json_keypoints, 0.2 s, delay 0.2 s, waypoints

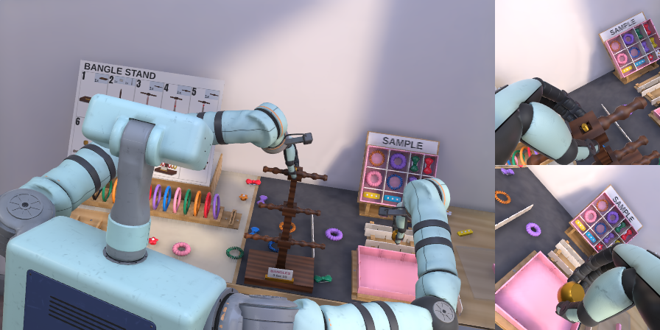R 651 -353 935, 0 0 -100, 96 28 0, 21, tips 13 22 105, 18 56 105, 3 57 105. L 608 -97 1048, 13 -36 -92, -94 -34 0, 26, tips 12 -20 104, 17 -58 106, 4 -59 105. Base. Camera -542 -430 1801, 79 31 -53, 41 -91 9
{"right": {"points": [650.4, -353.4, 1055.0, 630.8, -359.1, 935.0, 670.5, -347.4, 935.1], "thumb": [12.8, 22.3, 104.6], "index": [17.6, 56.1, 105.1], "middle": [3.1, 56.6, 105.1]}, "left": {"points": [592.6, -54.0, 1159.0, 586.1, -104.8, 1048.0, 629.8, -89.1, 1048.0], "thumb": [11.7, -19.5, 104.3], "index": [17.4, -58.2, 105.5], "middle": [3.5, -59.0, 105.1]}, "base": [0.0, 0.0, 0.000]}

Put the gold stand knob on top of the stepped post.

{"right": {"points": [650.5, -353.4, 1055.0, 638.1, -357.0, 935.0, 663.3, -349.6, 935.1], "thumb": [13.4, 33.6, 101.6], "index": [17.2, 48.1, 103.6], "middle": [3.3, 54.4, 104.7]}, "left": {"points": [591.8, -54.5, 1153.8, 591.8, -103.0, 1042.9, 622.1, -92.1, 1042.8], "thumb": [14.6, -41.8, 97.5], "index": [16.7, -43.2, 100.6], "middle": [3.2, -51.0, 102.1]}, "base": [-0.1, -0.2, 0.000]}
